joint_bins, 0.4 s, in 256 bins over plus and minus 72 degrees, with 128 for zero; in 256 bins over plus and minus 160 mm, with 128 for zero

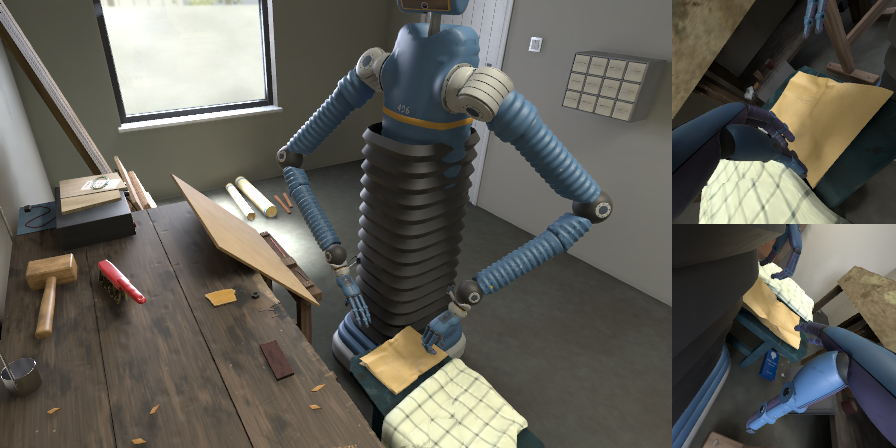R joints 35 33 -105 96 17 -17 19, 294 16 433, -2 11 -99, 17 98 11, 116, tips 16 -20 141, 26 152 119, 4 172 118, -17 156 119. L joints -45 32 -11 109 -1 -24 26, 172 344 446, -3 0 -100, -98 19 3, 38, tips 15 -15 144, 23 -68 142, 6 -68 142, -10 -68 137. Torso joints 446. Camera 1141 1066 1569, -51 -71 -48, -81 58 1

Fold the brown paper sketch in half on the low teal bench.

128 131 128 131 127 128 128 255 128 128 128 128 128 128 128 128 128 128 128 128 123 124 133 131 124 134 128 96 128 132 128 128 124 128 128 124 128 128 124 128 128
